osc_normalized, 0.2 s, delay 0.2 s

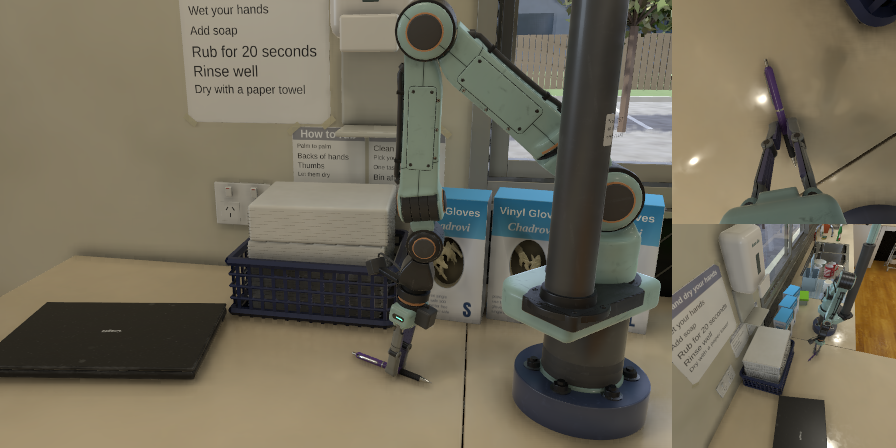R 193 158 19, 20 6 -98, 32 -95 0, 9. Camera -436 658 481, 81 -51 -30, -54 -84 -1

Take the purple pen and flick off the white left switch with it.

[0.028, 0.085, 0.154, 0.023, -0.014, -0.007, 0.99]
